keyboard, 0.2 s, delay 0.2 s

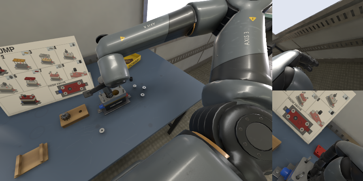R -129 366 309, 1 100 3, -54 -2 84, 1, tips 17 39 123, 24 56 124, 6 56 125, -14 43 56. L -620 274 -150, -1 100 0, 97 1 -23, 96, tips 17 13 122, 29 -106 123, 6 -107 125, -18 -107 121. Base. Camera 1285, 0 74 67, 100 0 0

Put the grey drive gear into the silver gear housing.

R> r13 z6 thumb 0 -3 0 index 0 2 0 middle 0 3 0
